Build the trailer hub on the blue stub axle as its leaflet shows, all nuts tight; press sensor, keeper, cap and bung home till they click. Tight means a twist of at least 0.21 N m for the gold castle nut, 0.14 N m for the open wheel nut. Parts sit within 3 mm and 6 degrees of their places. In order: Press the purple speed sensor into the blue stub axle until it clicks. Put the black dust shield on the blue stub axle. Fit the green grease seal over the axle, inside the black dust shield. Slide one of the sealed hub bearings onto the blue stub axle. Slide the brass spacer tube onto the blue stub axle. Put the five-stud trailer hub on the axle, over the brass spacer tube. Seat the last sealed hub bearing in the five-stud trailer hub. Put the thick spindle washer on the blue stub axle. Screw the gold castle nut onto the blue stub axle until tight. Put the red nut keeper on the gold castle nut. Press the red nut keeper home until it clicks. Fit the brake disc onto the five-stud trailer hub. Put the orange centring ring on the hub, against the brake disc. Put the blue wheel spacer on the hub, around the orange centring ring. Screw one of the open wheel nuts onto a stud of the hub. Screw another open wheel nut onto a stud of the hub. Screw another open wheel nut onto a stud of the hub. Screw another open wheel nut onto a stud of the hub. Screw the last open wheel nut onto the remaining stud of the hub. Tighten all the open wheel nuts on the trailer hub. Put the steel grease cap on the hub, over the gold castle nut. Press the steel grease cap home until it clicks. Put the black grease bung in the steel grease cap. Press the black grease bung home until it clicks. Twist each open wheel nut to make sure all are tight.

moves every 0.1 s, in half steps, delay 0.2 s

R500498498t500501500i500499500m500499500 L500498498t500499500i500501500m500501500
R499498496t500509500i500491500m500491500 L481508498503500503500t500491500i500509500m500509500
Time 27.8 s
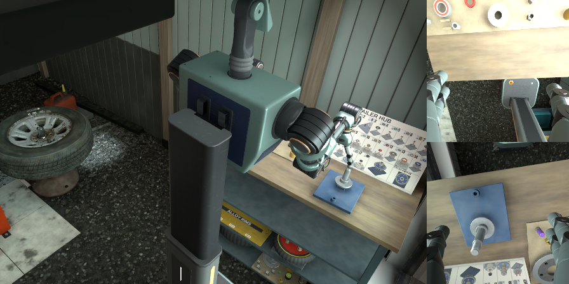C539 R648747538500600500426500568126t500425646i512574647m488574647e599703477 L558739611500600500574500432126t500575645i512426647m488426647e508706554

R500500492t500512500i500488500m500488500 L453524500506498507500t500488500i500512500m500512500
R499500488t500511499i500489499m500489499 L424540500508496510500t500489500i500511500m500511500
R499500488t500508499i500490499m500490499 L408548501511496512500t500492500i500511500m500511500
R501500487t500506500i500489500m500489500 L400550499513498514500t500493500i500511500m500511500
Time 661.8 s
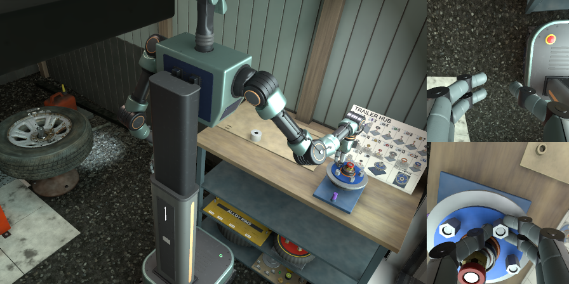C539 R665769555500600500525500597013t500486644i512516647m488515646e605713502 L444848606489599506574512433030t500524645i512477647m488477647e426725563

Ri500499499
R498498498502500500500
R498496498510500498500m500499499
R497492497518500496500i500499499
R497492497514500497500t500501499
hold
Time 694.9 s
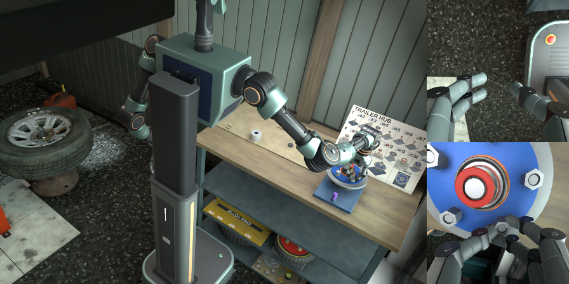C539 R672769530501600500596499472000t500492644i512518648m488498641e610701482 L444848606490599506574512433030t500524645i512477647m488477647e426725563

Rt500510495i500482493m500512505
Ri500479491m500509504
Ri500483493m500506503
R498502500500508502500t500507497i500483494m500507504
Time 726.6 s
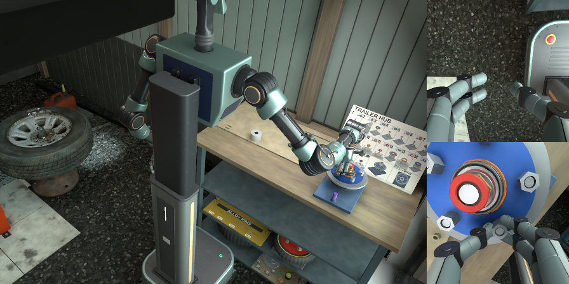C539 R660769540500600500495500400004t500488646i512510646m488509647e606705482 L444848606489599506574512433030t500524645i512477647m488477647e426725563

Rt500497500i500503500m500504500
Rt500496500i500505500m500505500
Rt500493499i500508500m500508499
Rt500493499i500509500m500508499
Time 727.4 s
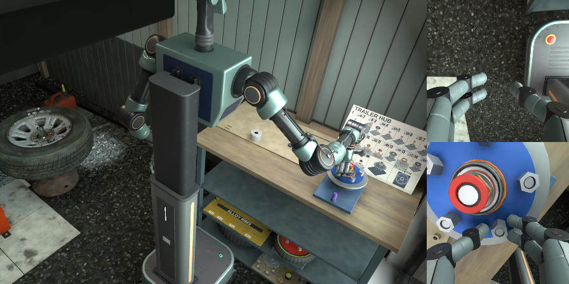C539 R660769540500600500495500400024t500479645i512520646m488520646e606705482 L444848606489599506574512433030t500524645i512477647m488477647e426725563

hold
R496482501
R496450501
R499432496500490500500
R504444489500470500500
R506466482500450500500
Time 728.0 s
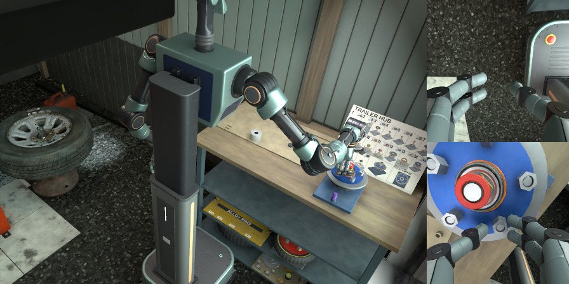C539 R660765540500600500494500400024t500479645i512520646m488520646e607703480 L444848606489599506574512433030t500524645i512477647m488477647e426725563

R510484479500436500500
R512494479500432500500
R512498479500430500500
R512498481500430500500
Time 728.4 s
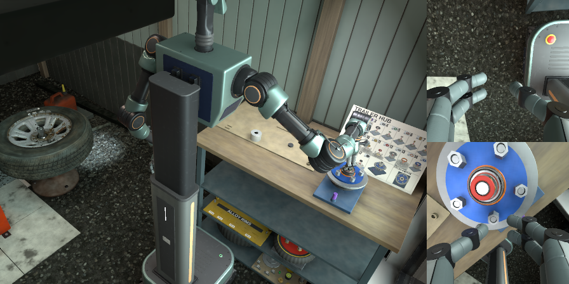C539 R661757537500600500527500404024t500479645i512520646m488520646e611694476 L444848606489599506574512433030t500524645i512477647m488477647e426725563

R515498483500428500500
R517498484500428500500
R520498488500428500500
R520496489500430500500
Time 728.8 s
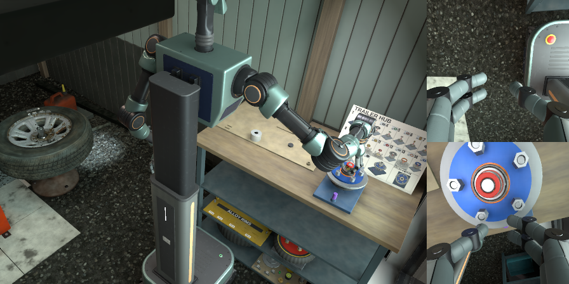C539 R664757533500600500570500428024t500479645i512520646m488520646e612691474 L444848606489599506574512433030t500524645i512477647m488477647e426725563

R521496493500430500500
R523498495500428500500
R522498497500428500500
R522498499500426498500
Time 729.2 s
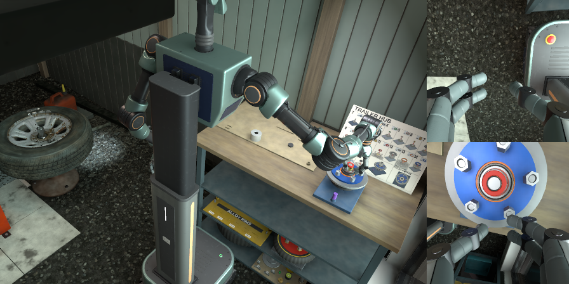C539 R669757531499600500596501473024t500479645i512520646m488520646e612691476 L444848606489599506574512433030t500524645i512477647m488477647e426725563

R523498501500428498500
R523498503500430500500
R522498507500428500500
R521498510500428500500
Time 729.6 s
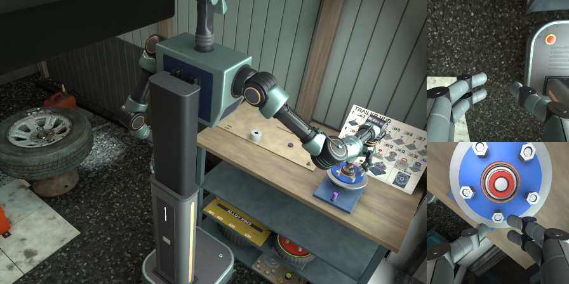C539 R674757530500600500597500524024t500479645i512520646m488520646e613694480 L444848606489599506574512433030t500524645i512477647m488477647e426725563

R521496512500428498500
R519496512500430498500
R517498515500428500500
R516498517502428500500
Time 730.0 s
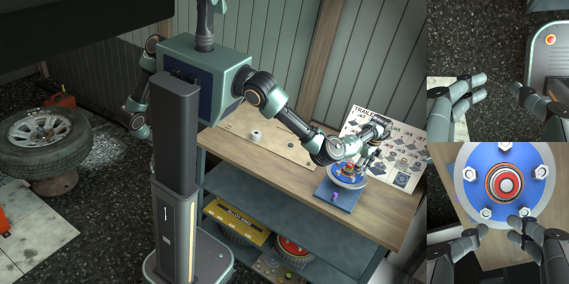C539 R680757532499600500572501569024t500479645i512520646m488520646e614698487 L444848606489599506574512433030t500524645i512477647m488477647e426725563

R514496519502430500500
R512498520500430498500
R512498520500428498500
R510508518500434500500
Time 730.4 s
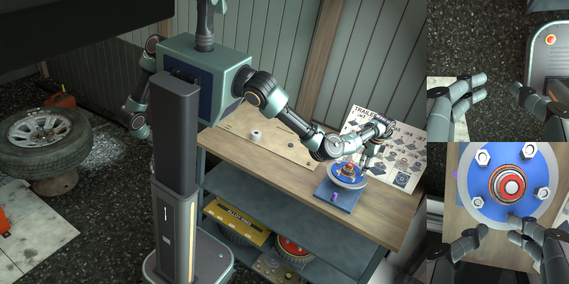C539 R683757536499600500529500596024t500479645i512520646m488520646e616699495 L444848606489599506574512433030t500524645i512477647m488477647e426725563

R508526517500446500500
R503546512500464498500
R499556504500484498500
R498546500
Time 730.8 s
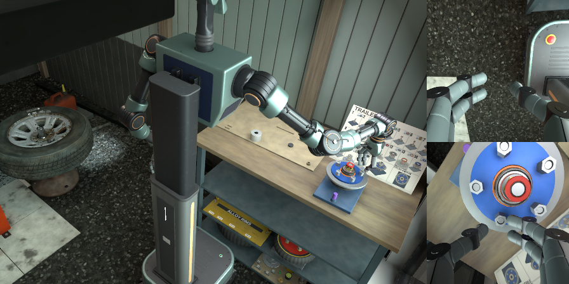C539 R686760540499600500483500599024t500479645i512520646m488520646e616701503 L444848606489599506574512433030t500524645i512477647m488477647e426725563

R498524498
hold
hold
hold
